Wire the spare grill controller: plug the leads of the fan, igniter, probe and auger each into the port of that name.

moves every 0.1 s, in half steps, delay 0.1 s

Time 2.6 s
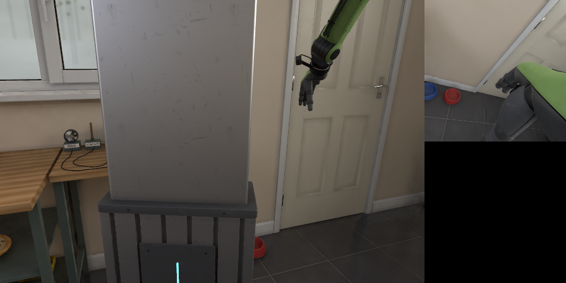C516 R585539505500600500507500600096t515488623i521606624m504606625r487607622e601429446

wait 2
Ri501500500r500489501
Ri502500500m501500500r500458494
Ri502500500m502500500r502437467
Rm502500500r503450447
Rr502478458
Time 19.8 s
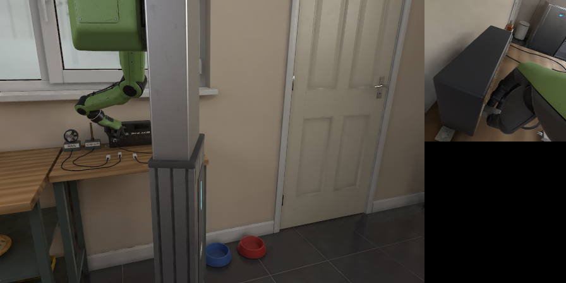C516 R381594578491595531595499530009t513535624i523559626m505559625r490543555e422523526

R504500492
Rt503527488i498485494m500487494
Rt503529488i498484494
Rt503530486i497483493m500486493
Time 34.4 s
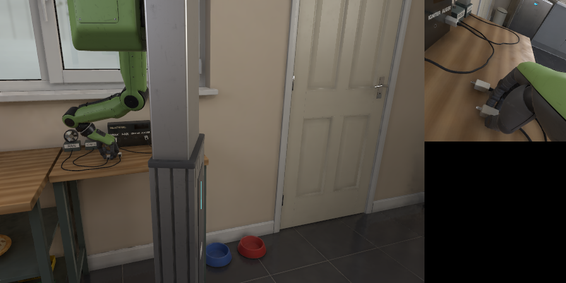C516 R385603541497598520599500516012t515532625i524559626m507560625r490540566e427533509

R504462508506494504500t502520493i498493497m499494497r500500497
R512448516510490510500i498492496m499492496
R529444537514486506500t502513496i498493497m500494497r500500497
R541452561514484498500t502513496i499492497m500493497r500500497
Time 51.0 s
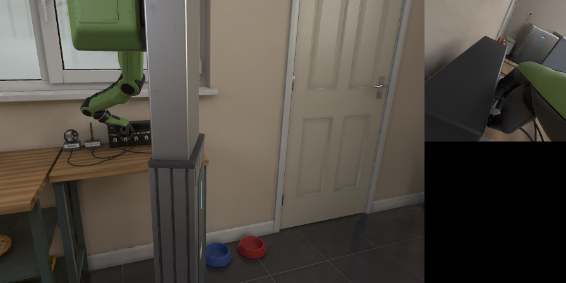C516 R392594581511596524595483527015t513533625i524562626m506563626r490543555e420521528

R504470490504496498500t501481499i500517499m500518499r500497506
R506460482506492498500i500514499m500513499r500498508
R513458464510486504500t501491500
R521462446512478510500i500502500m501501500r500500504
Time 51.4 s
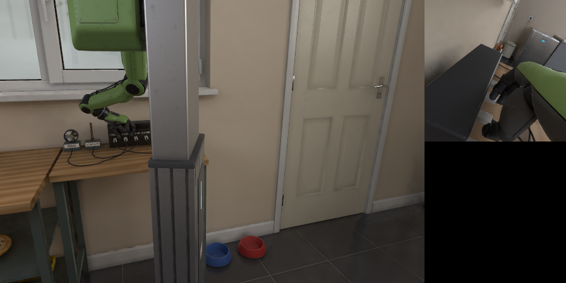C516 R393588579511595528593480530047t514516624i524578625m506579625r490540562e425521529

R527468433512476518500
R528472431508476522500
R529478433505478524500
R525480439501480524500
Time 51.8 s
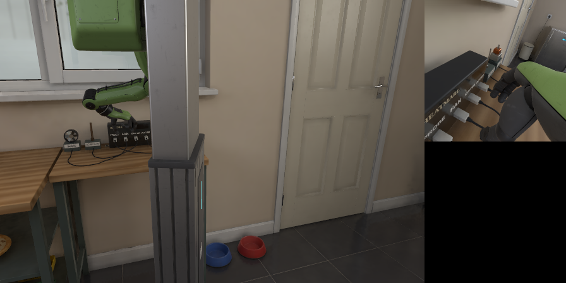C516 R396581569498593536590486542052t515514625i524580625m507580625r490540565e446521529

R519484450498484520500
R515488462498488516500
R508494478
R502500492498498502500
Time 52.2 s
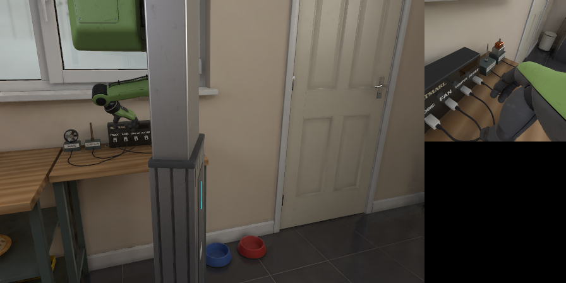C516 R401576556477591535584500554051t515514625i524580625m507580625r490540566e461516530

hold
hold
hold
hold
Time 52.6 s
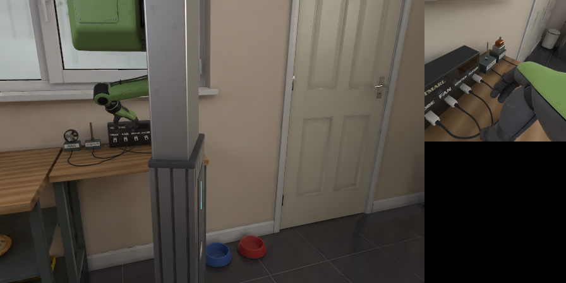C516 R401576555476591534583502555051t515514625i524580625m507580625r490540566e461515530

hold
hold
hold
hold
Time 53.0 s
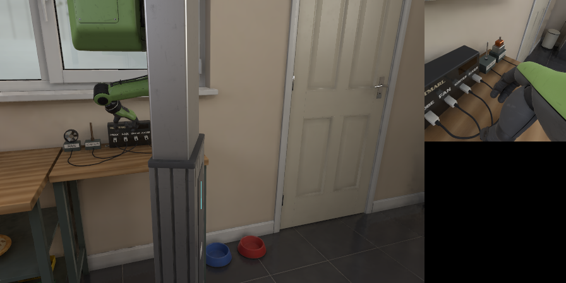C516 R401576555476591534583502555051t515514625i524580625m507580625r490540566e461515530

hold
hold
hold
hold
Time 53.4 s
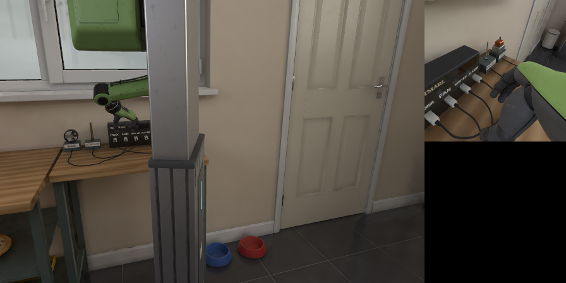C516 R401576555476591534583502555051t515514625i524580625m507580625r490540566e461515530

done
